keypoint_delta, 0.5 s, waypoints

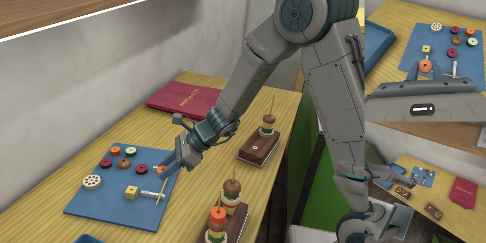R -54 547 619, -71 70 -6, -7 1 100, 33. Base. Camera 657, 0 53 85, 100 0 0

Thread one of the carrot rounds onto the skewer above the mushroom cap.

R599470545493500540511500520 B500500499
